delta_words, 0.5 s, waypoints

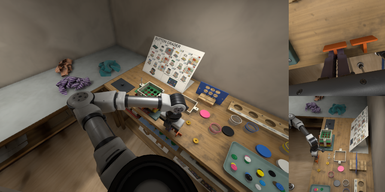R 134 574 287, 1 100 1, 73 0 -68, 5. Base. Head 10 47. Camera 593, 0 73 68, 100 0 0

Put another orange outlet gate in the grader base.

R left 25 up 53 near 17 tipaway 0 close 5 E501500
